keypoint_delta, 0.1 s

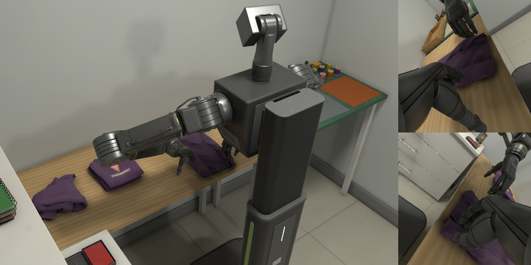R 181 1133 1392, -2 100 -1, -84 -2 -54, 16, tips 13 25 104, 17 54 105, 3 54 105, -10 54 102, -23 55 92. L -17 1122 1296, 0 100 0, -56 0 -83, 81, tips 13 11 103, 18 -89 104, 4 -90 105, -10 -90 102, -24 -88 86. Base. Camera 1181, 2 59 81, 100 -3 0

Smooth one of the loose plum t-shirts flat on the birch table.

R520501522482503488472494482t500497500i500503500m500503500r500503500l500503500 L500500500t500500500i499500500m500500500r500500500l500500500 B500500500
